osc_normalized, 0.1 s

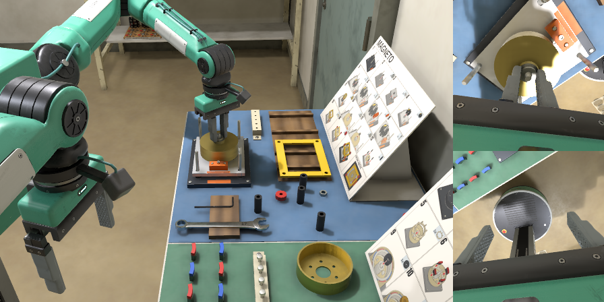R 404 -129 284, 0 0 -100, 0 -100 0, 110. L 373 489 82, 0 -1 -100, -57 -82 0, 22. Base. Camera 730 -471 731, -27 78 -57, 95 31 -2

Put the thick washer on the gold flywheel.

[0.000, 0.000, 0.000, 0.000, 0.000, 0.000, -1.00, 0.000, 0.003, 0.002, 0.000, 0.000, 0.000, 0.34, 0.000, 0.000, 0.000]
